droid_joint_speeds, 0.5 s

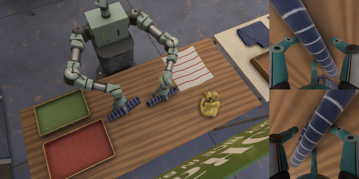R joints 101 27 -116 91 105 -69 -106, 600 -135 26, 27 5 -96, -94 -20 -28, 98, tips 0 -57 147, 49 28 147, -49 28 147. L joints 89 26 -96 68 -122 97 19, 632 189 26, 9 1 -100, 99 10 9, 98, tips 0 57 147, 50 -29 146, -49 -28 147. Torso joints 256. Base. Camera 926 -187 1203, -34 16 -93, 41 91 1

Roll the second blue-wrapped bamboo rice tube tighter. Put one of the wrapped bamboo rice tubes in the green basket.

[0.00, -0.01, 0.00, -0.01, 0.01, 0.00, 0.00, 0.43, 0.000, 0.022, 0.000, -0.018, -0.010, 0.000, 0.018, -0.009, 0.000, 0.00, 0.00, 0.00, 0.00, 0.00, 0.00, 0.00, 0.43, 0.000, -0.019, 0.000, -0.018, 0.011, 0.000, 0.016, 0.009, 0.000, 0.000, 0.000, 0.000, 0.000]
